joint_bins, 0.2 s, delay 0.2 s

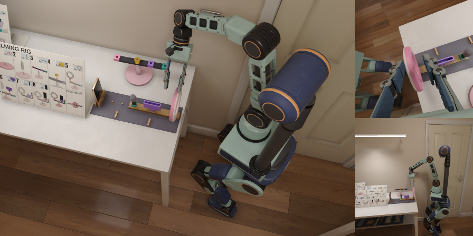R joints 0 11 -7 110 32 80 53, 389 99 248, -20 53 -82, 95 32 -3, 43. Torso joints 284. Base. Camera -65 740 1511, 25 -37 -89, -81 -59 2

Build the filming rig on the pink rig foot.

128 128 128 132 129 124 126 79 128 128 128 128
